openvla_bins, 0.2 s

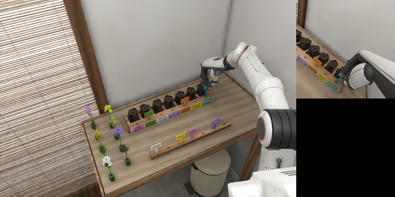R 302 -69 1183, 4 69 72, -50 -61 61, 0, tips 21 56 176, 33 76 178, 10 74 178, -15 61 80, -31 60 72. Base. Camera 918, -8 -72 -68

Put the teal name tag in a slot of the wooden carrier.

128 130 130 128 128 128 0 128 128 128 128 128 128 128 128 128 128 128 128 128 128 128 128 128 128
